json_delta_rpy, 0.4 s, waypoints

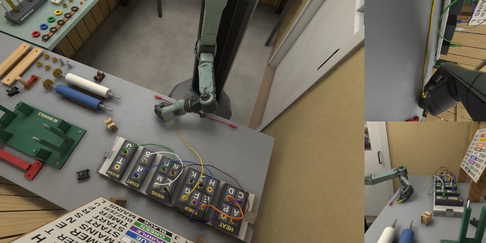R 449 -57 14, -21 -84 -50, 97 -24 0, 0, tips 19 42 149, 21 70 151, 8 53 82, -13 49 73. Base. Camera 789 249 852, -36 -19 -91, -50 86 2

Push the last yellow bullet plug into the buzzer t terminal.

{"arm": {"position": {"x": -0.5, "y": -0.5, "z": 5.5}, "rotation": {"roll": 0.5, "pitch": 0.1, "yaw": -0.2}, "thumb": {"thumb_x": 1.5, "thumb_y": 6.5, "thumb_z": -1.5}, "index": {"index_x": 1.0, "index_y": -8.1, "index_z": -2.3}, "middle": {"middle_x": -0.1, "middle_y": 0.1, "middle_z": -2.8}, "ring": {"ring_x": 0.0, "ring_y": 1.2, "ring_z": -3.5}}}
